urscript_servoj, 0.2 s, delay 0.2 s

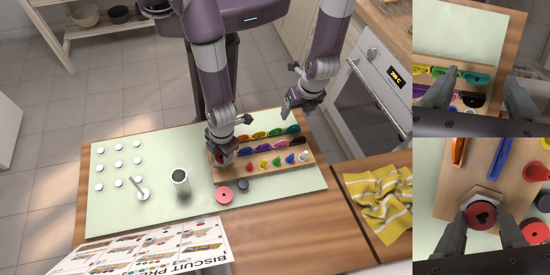R joints -14 53 32 76 0 19 74, 461 -91 68, 1 0 -100, 87 50 0, 45. L joints -3 34 44 88 0 21 2, 387 172 116, -12 0 -99, 1 100 0, 69. Torso joints 897. Base. Camera 824 -169 776, -53 5 -85, 19 98 -6
servoj([-0.2416, 0.9190, 0.5583, 1.3299, -0.0064, 0.3271, 1.2993]) # right
rq_move(133) # right
servoj([-0.0502, 0.5912, 0.7614, 1.5355, 0.0041, 0.3722, 0.0387]) # left
rq_move(67) # left
set_torso([0.897])
set_base([0.000, 0.000, 0.0000])

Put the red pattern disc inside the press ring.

servoj([-0.2440, 0.9200, 0.5569, 1.3282, -0.0066, 0.3293, 1.3019]) # right
rq_move(92) # right
servoj([-0.0502, 0.5904, 0.7616, 1.5363, 0.0046, 0.3719, 0.0382]) # left
